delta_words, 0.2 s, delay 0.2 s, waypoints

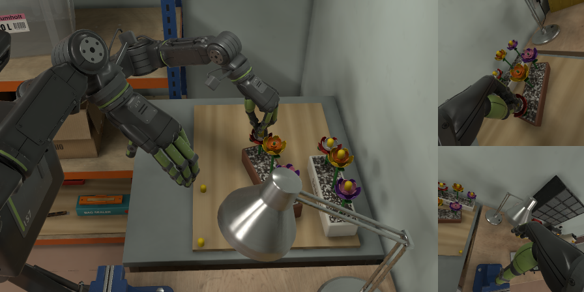R -97 602 575, 1 100 0, 93 -1 -37, 96, tips 15 -12 123, 21 106 124, 4 106 125, -13 107 122, -28 104 102. L 103 840 921, 2 100 -1, -89 3 45, 0, tips 16 -40 125, 24 -49 125, 5 -44 121, -10 -41 60, -21 -40 54. Base. Camera 998, 0 70 71, 100 0 0

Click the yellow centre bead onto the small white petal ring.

R right 4 down 2 away 2 tipaway 0 L right 2 up 6 away 2 tipleft 1 open 1t500492498i498503499m501498502r501501501l501500501 B500500500
